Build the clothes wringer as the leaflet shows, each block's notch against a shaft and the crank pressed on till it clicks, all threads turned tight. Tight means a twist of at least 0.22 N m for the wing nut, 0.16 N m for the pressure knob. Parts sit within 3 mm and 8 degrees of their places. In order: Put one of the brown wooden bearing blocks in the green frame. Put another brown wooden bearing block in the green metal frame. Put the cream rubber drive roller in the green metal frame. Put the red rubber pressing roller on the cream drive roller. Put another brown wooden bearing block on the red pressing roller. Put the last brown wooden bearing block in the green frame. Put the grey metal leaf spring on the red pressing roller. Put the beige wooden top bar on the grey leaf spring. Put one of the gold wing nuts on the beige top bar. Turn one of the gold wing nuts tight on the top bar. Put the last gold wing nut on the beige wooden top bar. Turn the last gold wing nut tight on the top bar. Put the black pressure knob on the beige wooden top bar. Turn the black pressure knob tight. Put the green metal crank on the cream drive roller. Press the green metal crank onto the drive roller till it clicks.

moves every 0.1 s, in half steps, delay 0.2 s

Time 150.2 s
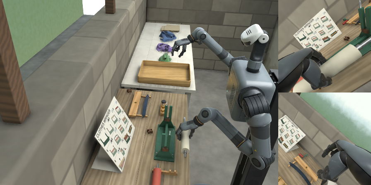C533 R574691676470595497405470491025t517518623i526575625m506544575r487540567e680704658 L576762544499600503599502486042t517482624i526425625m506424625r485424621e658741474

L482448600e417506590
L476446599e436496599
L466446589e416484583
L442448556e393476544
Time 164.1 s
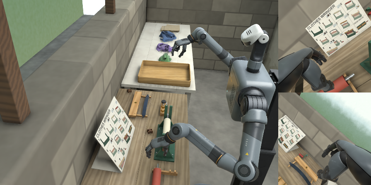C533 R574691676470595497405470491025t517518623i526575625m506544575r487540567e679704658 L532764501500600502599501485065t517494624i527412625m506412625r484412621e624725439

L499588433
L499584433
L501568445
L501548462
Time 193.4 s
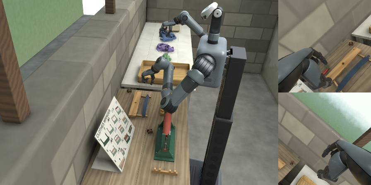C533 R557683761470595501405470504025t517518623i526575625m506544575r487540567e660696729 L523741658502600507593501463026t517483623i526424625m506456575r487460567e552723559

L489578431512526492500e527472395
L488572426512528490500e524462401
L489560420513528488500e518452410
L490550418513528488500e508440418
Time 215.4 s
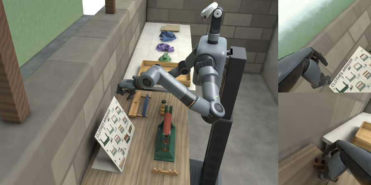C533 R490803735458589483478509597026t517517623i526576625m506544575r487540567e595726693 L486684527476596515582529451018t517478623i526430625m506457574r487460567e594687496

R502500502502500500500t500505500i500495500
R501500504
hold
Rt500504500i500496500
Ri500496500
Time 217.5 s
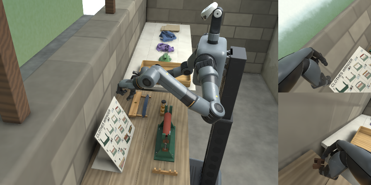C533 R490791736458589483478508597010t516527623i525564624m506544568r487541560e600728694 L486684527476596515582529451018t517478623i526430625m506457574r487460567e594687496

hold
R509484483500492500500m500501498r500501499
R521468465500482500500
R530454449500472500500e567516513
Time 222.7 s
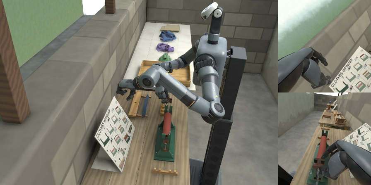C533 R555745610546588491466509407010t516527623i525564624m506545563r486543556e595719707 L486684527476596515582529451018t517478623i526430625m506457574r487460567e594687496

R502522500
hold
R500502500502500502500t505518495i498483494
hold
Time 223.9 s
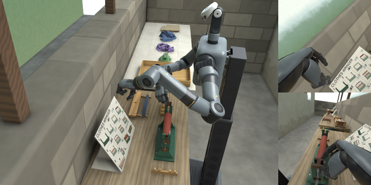C533 R555751611545588484466500406011t517527623i525564624m506545563r486543556e600721708 L486684528476596515582529451018t517478623i526430625m506457574r487460567e594687496

R500500498
hold
R500502498
R498502498502500498500
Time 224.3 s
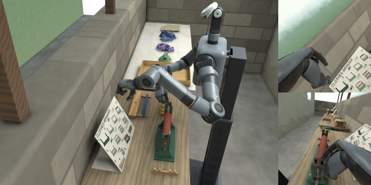C533 R555752611545588484466500406011t518527623i525564624m506545563r486543556e600721708 L486684527476596515582529451018t517478623i526430625m506457574r487460567e594687496

R499500496506500499500
R501500496508500500500
R500502498510500500500
R500504498508500500500
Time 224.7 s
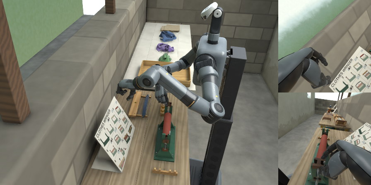C533 R555752610546588487466503406011t517527623i525564624m506545563r486543556e599721707 L486684527476596515582529451018t517478623i526430625m506457574r487460567e594687496

R500504498506500499500
R500504500
hold
R500500500
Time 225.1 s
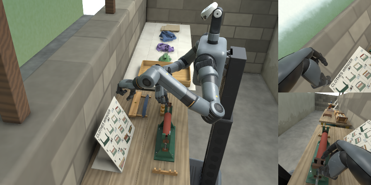C533 R555753610546588492467509406011t517527623i525564624m506545563r486543556e596720706 L486684527476596515582529451018t517478623i526430625m506457574r487460567e594687496

hold
hold
R500502500
R500508500498498500500
R502516500498496500500
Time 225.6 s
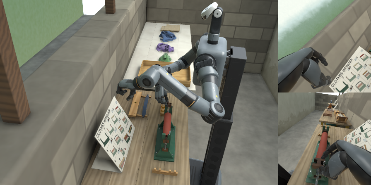C533 R555753610546588492467509406011t517527623i525564624m506545563r486543556e596720706 L486684527476596515582529451018t517478623i526430625m506457574r487460567e594687496

R502524500498496502500
R500530502
R502534502t503518495
R502532502
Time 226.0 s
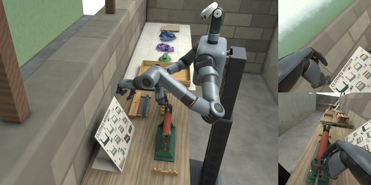C533 R555757610546588492469507405011t517527623i525564624m506545563r486543556e597721706 L486684527476596515582529451018t517478623i526430625m506457574r487460567e594687496

R502528502
R502520502
R502512502
R502508502
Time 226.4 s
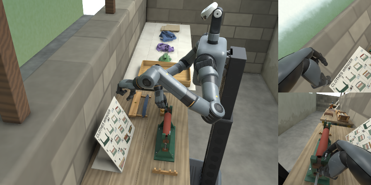C533 R555764610546588491469507405010t517528623i525564624m506545563r486543556e598722705 L486684527476596515582529451018t517478623i526430625m506457574r487460567e594687496

R502506502
hold
hold
hold
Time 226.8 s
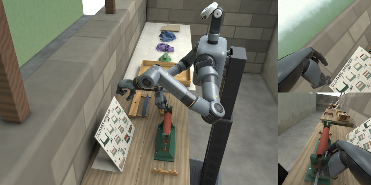C533 R555765610546588491468507405010t517528623i525564624m506545563r486543556e599722705 L486684527476596516582529451018t517478623i526430625m506457574r487460567e594687496

R500502502
R500504502
R500506502
R500508500
hold
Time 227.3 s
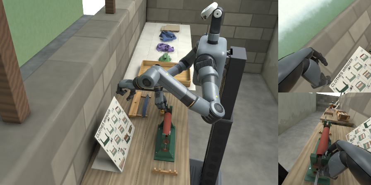C533 R555766610546588491468507405010t517528623i525564624m506545563r486543556e599722705 L486684527476596516582529451018t517478623i526430625m506457574r487460567e594687496

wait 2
Rt502513497i499487496
Rt501504499i500496499
Rt500499500i500501500
Rt500499500i500501500
Rt500498500i500502500
Rt500498500i500502500
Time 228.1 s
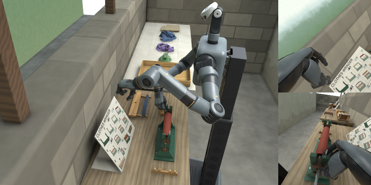C533 R555766610546588491468507405013t517526623i525566625m506545563r486543556e599722704 L486684527476596515582529451018t517478623i526430625m506457574r487460567e594687496

Rt500497500i500502500
Rt500498500
Ri500502500
hold
hold
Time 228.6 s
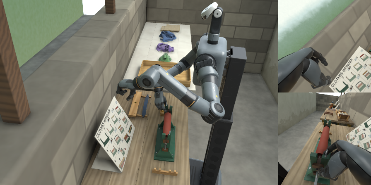C533 R555766610546588491469507405016t517523623i525568625m506545563r486543556e599722704 L486684527476596515582529451018t517478623i526430625m506457574r487460567e594687496

R500500500i500502500
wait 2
R500498500i500502500
R496490501e503502496
R485480503i500502500
R460468508m500499504r500499503
R436462514m500498507r500499505
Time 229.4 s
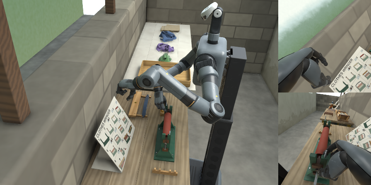C533 R554765611546588491468507405018t517523623i526570624m506545563r486543556e599723704 L486684527476596515582529451018t517478623i526430625m506457574r487460567e594687496

R436466514m500498507r500499505
R451476511m500500506r500499505
R475486505i500500501m500501505r500499505
Rr500499504
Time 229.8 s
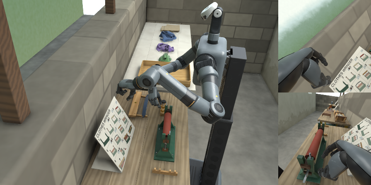C533 R542758613546588491469507405017t517523623i526570624m506543570r487542561e592719703 L485684527476596515582529451018t517478623i526430625m506457574r487460567e594687496

Rt500499500r500499503
Rm500500501
hold
Rt500496501i500506501m500500504
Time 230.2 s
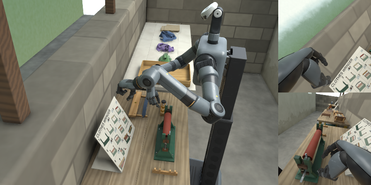C533 R540757613546588491469507405018t517523623i526570625m506544574r487541566e589718702 L486684527476596515582529451018t517478623i526430625m506457574r487460567e594687496

Rt500486502i502517502m500505522
R500500500t500474501i502525501m500529543
Rt500470498i503529497m500552543
Rt500478497m500553527
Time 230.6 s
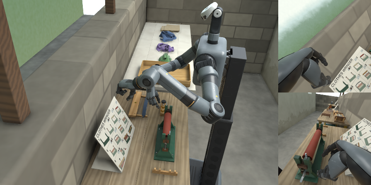C533 R540757613546588491469507405032t517514625i527582627m506545588r487540567e589718702 L486684527476596515582529451018t517478623i526430625m506457574r487460567e594687496

Rm500538508
Rm500518500
hold
hold
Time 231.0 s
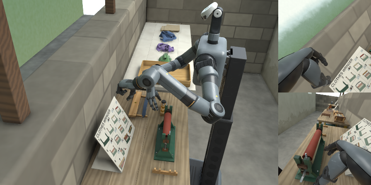C533 R540757613546588491469507405096t516488622i529605624m506602625r487540567e589718702 L486684527476596515582529451018t517478623i526430625m506457574r487460567e594687496

hold
hold
R497506514502508502500t500508502i500498501m500497500
R493512527505516505500t500514502i499493501m500492500
R490516541507522505500t500517501i499489501m500487500
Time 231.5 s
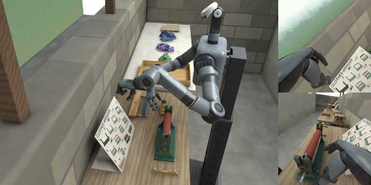C533 R540757614546588491468507405096t516488622i529606624m506607624r487540567e589718702 L486684527476596515582529451018t517478623i526430625m506457574r487460567e594687496

R488518549509524506500t500512500i499488500m500488500
R488520551511526504500t500510500i499489500m500488500
R488522549513528505500t500511500i499489500m500488500
R488522549513528505500t500515500i499488500m500488500
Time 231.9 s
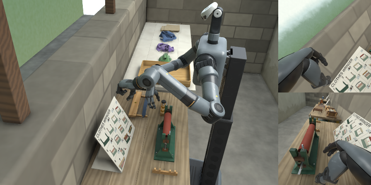C533 R538761623541591489452511413071t517505624i528593625m506593624r487540567e595719707 L486684527476596515582529451018t517478623i526430625m506457574r487460567e594687496

R486520548513528505500t500513500i499489500m500488500
R486520548512528502500t500510500i499488500m500488500
R488522551512528502500t500498500i500499500m500498500
R488522551514528503500t501505498i500496499m500497499r500500499
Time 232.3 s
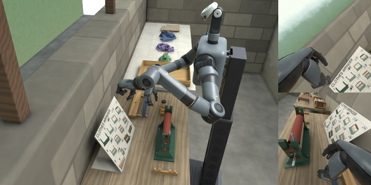C533 R534765633536593490434517427042t517520624i526579625m506578624r487540567e602719712 L486684527476596516582529451018t517478623i526430625m506457574r487460567e594687496

R486520548514526501500t500500499i500497500m500498500r500500501
R486520548514526501500t500503500i500495500m500496500r500500501
R486522548512528500500i500496501m500496501r500500501
R486522548513528498500t500504500i500498500m500498500r500500499
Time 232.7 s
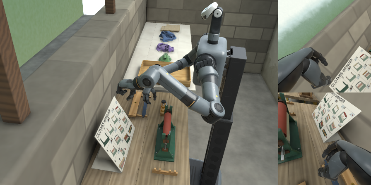C533 R531770644533594492421523444033t517523623i526573625m506574624r487540567e607719714 L486684527476596515582529451018t517478623i526430625m506457574r487460567e594687496

R486522550513528496500t501514497i499493498m500493498r500500497
R486522548513528496500t500502499i500497499m500498499r500500499
R486522548513528496500t500497501i500500501m500500501r500500501
R486520548513526496500i500503501m500502501
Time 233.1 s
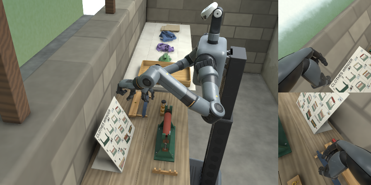C533 R528775655533594493411529464021t517531622i525567624m506568623r487540565e610720715 L486684527476596515582529451018t517478623i526430625m506457574r487460567e594687496

R486520548513526496500r500500501
R484520548511528494500t500498500
R484522550511528494500
R484522550511528494500
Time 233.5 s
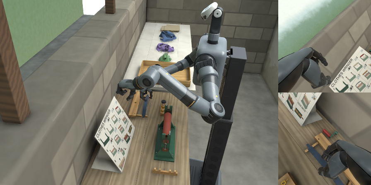C533 R525780665535593494407534486028t517525624i526569625m506569624r487540567e611720714 L486684527476596515582529451018t517478623i526430625m506457574r487460567e594687496

R486520548511526494500
R488516538509522494500
R493512527505516495500
R497506514502508498500
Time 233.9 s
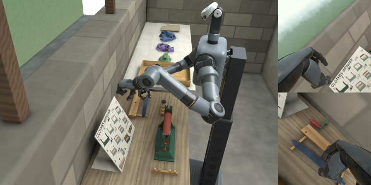C533 R522784676539592494408539508029t517524623i526570625m506569624r487540567e609721713 L486684527476596515582529451018t517478623i526430625m506457574r487460567e594687496

hold
hold
R498510500
R494522501
